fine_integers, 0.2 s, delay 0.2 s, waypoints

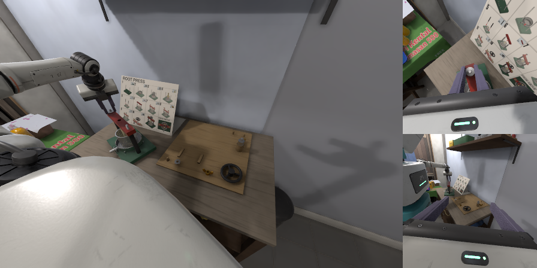R 376 -294 410, 22 96 -19, 97 -23 -6, 128. L 247 799 195, 8 43 -90, 98 -17 0, 25. Base. Head 43 41. Camera 131 57 552, 55 51 -66, 68 -73 0
37565,-29434,40995,-15487,-11580,-12183,12800,24733,79890,19506,-21514,-18047,-4975,2503,0,0,0,7516,7211

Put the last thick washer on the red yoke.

37564,-29417,40992,-15483,-11585,-12187,12800,24733,79890,19906,-21514,-18047,-4986,3803,-3,3,-2,7503,7207
